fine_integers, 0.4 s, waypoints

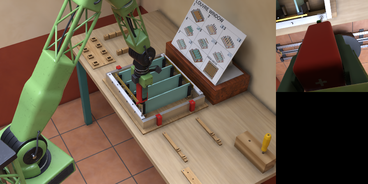R 638 -95 217, -1 0 -100, -28 -96 0, 42. Base. Camera -377 -957 1493, 55 48 -69, 65 -76 -1
63783,-9519,21730,-31082,4479,205,4184,0,0,0

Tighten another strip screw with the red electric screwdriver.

63716,-9580,21045,-31121,4507,285,2757,-3,-14,-1
